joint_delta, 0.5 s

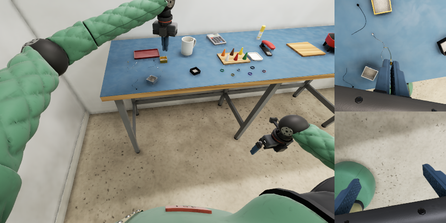R joints -45 57 24 134 56 -89 25, 369 -525 721, 0 0 -100, 0 -100 0, 110. L joints 84 11 -77 75 81 -100 37, 875 -113 1004, -1 0 -100, -42 -91 1, 4. Torso joints 638. Camera 136 -16 1392, 63 -9 -78, -14 -99 0

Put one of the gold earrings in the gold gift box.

R499499501501499500500500 L523438490324487527390496
